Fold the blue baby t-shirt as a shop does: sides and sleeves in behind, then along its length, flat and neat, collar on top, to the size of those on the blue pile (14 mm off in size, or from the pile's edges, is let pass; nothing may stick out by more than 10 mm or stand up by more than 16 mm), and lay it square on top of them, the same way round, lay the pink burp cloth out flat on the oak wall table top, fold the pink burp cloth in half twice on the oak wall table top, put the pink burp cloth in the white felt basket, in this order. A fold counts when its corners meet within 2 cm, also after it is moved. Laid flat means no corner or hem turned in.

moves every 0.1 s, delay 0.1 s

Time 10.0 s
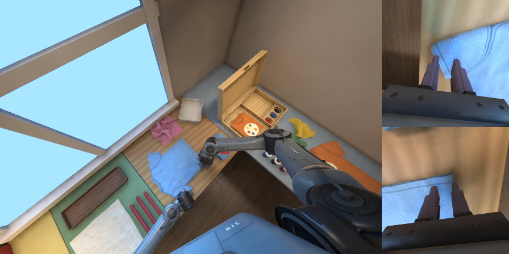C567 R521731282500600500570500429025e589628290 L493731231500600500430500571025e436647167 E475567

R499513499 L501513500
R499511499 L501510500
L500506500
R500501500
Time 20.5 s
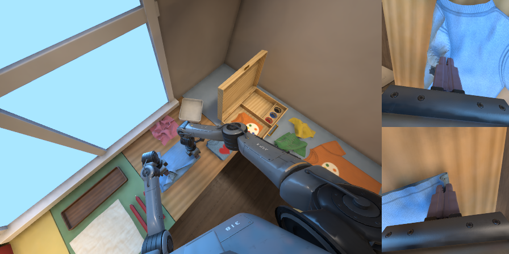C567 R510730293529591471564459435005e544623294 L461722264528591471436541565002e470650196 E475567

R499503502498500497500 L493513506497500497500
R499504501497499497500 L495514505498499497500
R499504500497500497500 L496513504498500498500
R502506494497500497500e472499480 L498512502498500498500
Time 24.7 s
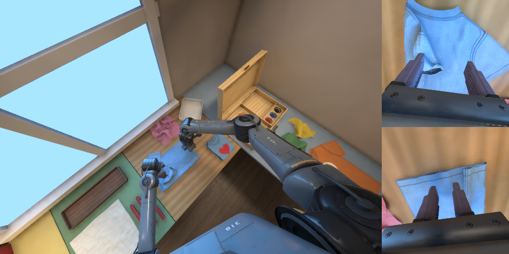C567 R494724310504600496570494429029e553617302 L452720266505600496430506571080e460651178 E475567

R476499524502500502500 L498492485502500503500
R478499523502500502500 L499493486502500502506
R481499521502500502500 L500495488
R485500516 L500496490501500501500
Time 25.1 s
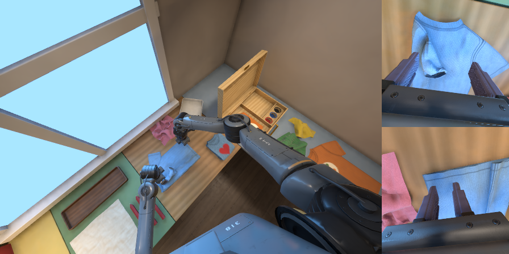C567 R484723320501600499570499429026e541615300 L451716259501600499430501571094e458650170 E475567

R491500510501500501500 L500498494
hold
R501500501
hold
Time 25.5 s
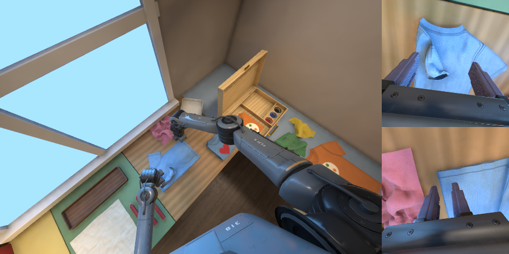C567 R480723323500600500570500429026e538615299 L451716257500600500430500571094e457650168 E475567

L499500500
hold
hold
hold
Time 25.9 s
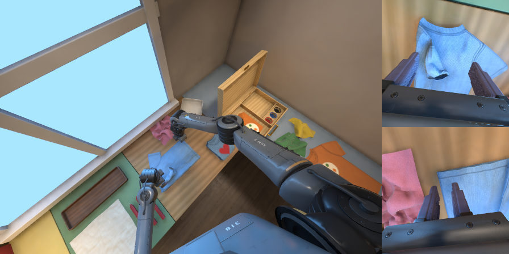C567 R480723323500600500570500429026e538615299 L451716257500600500430500571094e458650168 E475567

L504500501500498500496
L508501502500496500491
L511501503500495500500
L512501504500494500486
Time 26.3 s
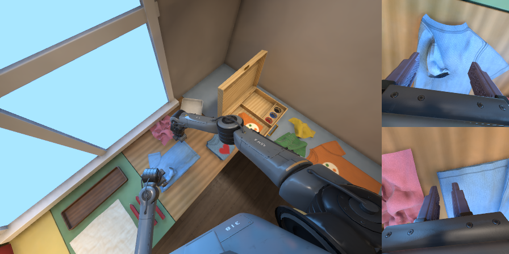C567 R480723323500600500570500429026e538615299 L454716258500600500426500568085e457650168 E475567

L514503505500493500500
L514504505500492500493
L514505504500492500500
L513506504500492500492
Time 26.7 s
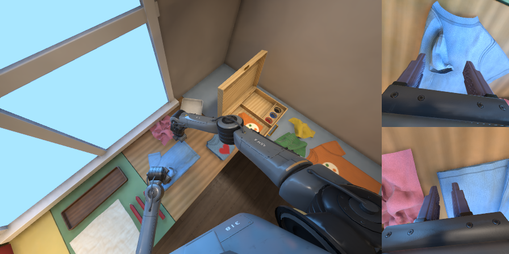C567 R480723323500600500570500429026e538615299 L460717260500600500420500560071e456650170 E475567

L512507504500491500500
L511508503500491500492
L509509502500491500500
L507510502501491500497
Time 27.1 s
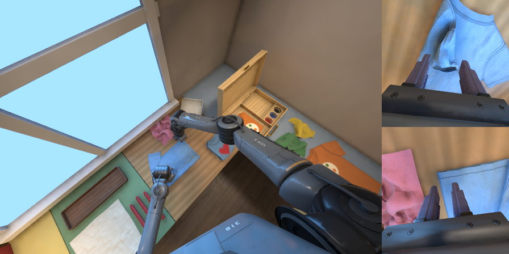C567 R480723323500600500570500429026e538615299 L465721261500600500412500547055e456651173 E475567

L506511502501493500500
L505512501500495500500
L503515501
L502518501
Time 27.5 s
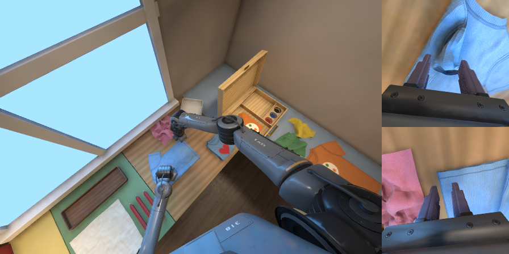C567 R480723323500600500570500429026e538615299 L467726262500600500408500540052e457651174 E475567

L501517500
L500514500
L500508500
hold
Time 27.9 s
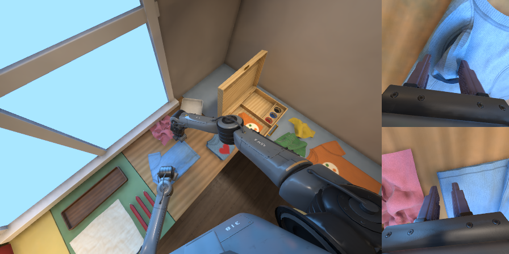C567 R480723323500600500570500429026e538615299 L468733262500600500408500540052e458651176 E475567

hold
L500500500500500500484
hold
hold
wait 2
